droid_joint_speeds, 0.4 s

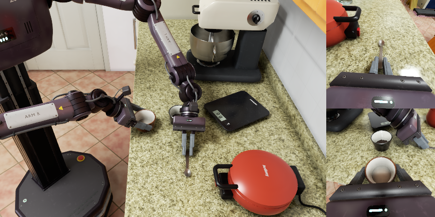R joints 51 10 -93 87 -12 -34 -114, 452 226 35, 43 66 -62, 84 -54 0, 83. L joints 70 46 -109 64 -5 27 -110, 658 217 15, 48 -65 -60, -80 -59 0, 13. Torso joints 830. Camera 962 -299 762, -46 57 -68, 77 64 2

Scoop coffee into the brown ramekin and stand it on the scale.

[0.00, 0.00, 0.00, 0.00, 0.00, 0.00, 0.00, 0.36, 0.03, 0.02, -0.01, 0.03, -0.03, -0.01, 0.00, 1.00, 0.000]
